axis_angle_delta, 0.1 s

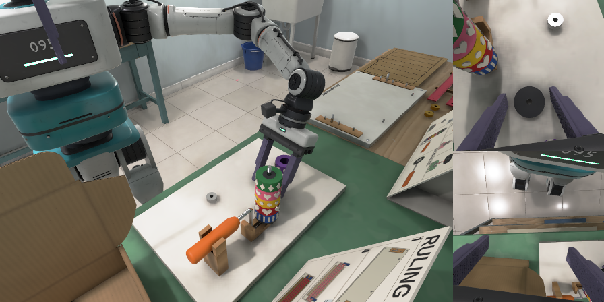R 301 -49 380, 0 0 -100, 0 100 0, 128. L 515 345 34, 4 -39 -92, -99 -11 0, 70. Base. Camera 889 10 549, -67 39 -63, 54 84 -5

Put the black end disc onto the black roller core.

left position: 0.0 0.0 0.1; rotation: 0.39 -0.92 0.00 0.5; gripper: 4.0
